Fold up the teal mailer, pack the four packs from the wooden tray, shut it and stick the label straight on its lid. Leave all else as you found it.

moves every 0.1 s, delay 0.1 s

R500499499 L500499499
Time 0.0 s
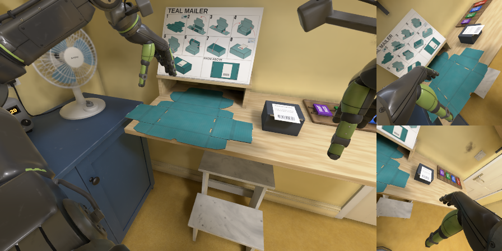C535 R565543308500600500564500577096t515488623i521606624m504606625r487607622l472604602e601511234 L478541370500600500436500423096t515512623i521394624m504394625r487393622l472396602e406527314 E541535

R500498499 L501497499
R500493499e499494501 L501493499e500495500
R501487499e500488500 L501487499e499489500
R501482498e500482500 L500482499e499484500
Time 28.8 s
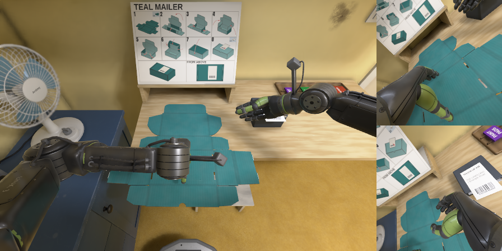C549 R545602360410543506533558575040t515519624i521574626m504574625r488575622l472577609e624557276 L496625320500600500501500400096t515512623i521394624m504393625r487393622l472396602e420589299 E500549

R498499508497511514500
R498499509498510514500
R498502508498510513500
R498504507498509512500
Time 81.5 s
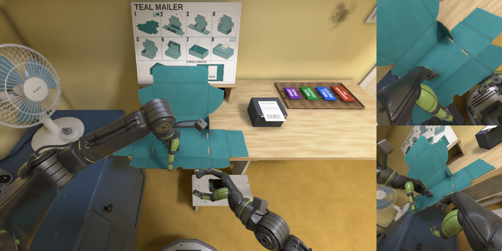C549 R508631305405527514517508598045t515517624i523577625m506577625r490540566l479539559e595616213 L486626327497593462493462408096t515512623i521398625m504391625r487393621l472395602e417594296 E500549

Lm499496500
Rm502501500 Lm499496500
Lm499497500
hold
Rm501500500 Lm499498500
hold
Lm499499501
hold
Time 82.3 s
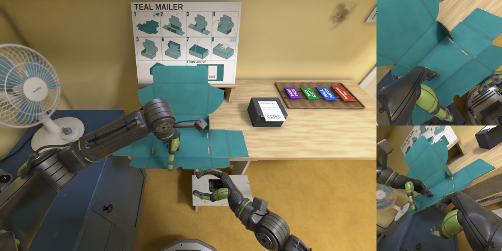C549 R508631305405527514517508598045t515517624i523577625m507577625r490540566l479539559e595616213 L486626328497593463493462408096t515512623i521398625m504392625r487393621l472395602e417594296 E500549

hold
Lm500499501
Lm500500501
hold
hold
Lm499501501
hold
hold
Lm499502501
Rm500501500
hold
hold
Lm499502501
Lm499503501
hold
hold
hold
Lm499503501
Lm499504501
hold
hold
Rm501501499 Lm499504502
hold
Lm499505502
Rm501502500
hold
Rm501502501
hold
Rm501502501
Lm499506502
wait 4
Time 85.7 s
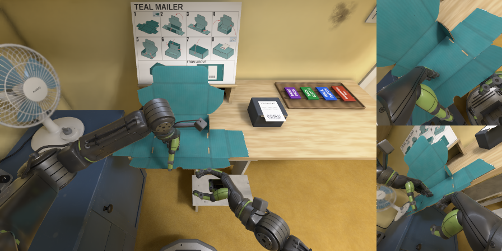C549 R508631305405527515517508598045t515517624i523577625m507577626r490540566l479539559e595616213 L486626328497593463493462408096t515512623i521397625m504394625r487393621l472395602e417594295 E500549

hold
hold
Rm500501499
hold
hold
Rm501501500 Lm500503502
hold
hold
Lm500503501
hold
Rm501502501 Lm500502501
Lm500502501
hold
hold
hold
hold
Rm500500499 Lm499501500
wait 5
Lm500501502
Rm501502501
hold
hold
hold
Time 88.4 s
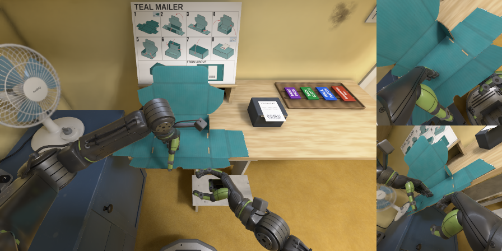C549 R508631305405527514517508598045t515517624i523577625m506577626r490540566l479539559e595616213 L486626328497593462493462408096t515512623i521396625m504394626r487393621l472395602e417594295 E500549

hold
Rm501500500
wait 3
Rm501500499
hold
Lm499500500
hold
R500500500m500501500 L498503495499500500500t500490501i500509500m500509500r500510500l500507504
R500505498500500500500 L498498493505498500500i500512501m500513501r500513500l500509505
R499509496500499502500 L498496492511497500500t500491501i500505500m500513500r500511500
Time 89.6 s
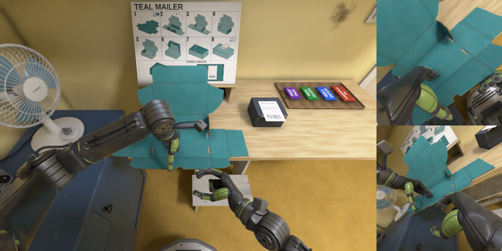C549 R509631305405526515517508598045t515517624i523577625m506577625r490540566l479539559e595616213 L486626327497593464493464407092t515507624i521402626m504398625r487399621l472399604e417594295 E500549

R500512495500497504500 L497500491515497499500t500494500i500503500m500505500l500503501
R502511496500496507500 L498504492517497499500t500495501i500501500m500499500l500503501
R503510498500495511500 L499506494517497499500t500491501i500506500m500500501
R505508502500494513500 L499506495517497499500t500499500i500501500m500501500l500499500
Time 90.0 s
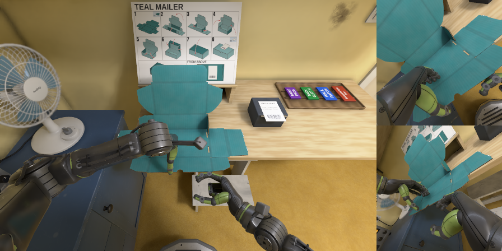C549 R509636303402518510512509599045t515517624i523577625m507577625r490540566l479539559e602614218 L486627325499599487498487401077t515498625i521407626m504406625r487407621l473408608e413597291 E500549

R506506507499495512500 L499507497518498500500t500502500
R505502510499496509500 L499508499518499500500
R502499511500497505500 L499508499518499499500e494506490
R500497509 L499507499518500499500e494505491
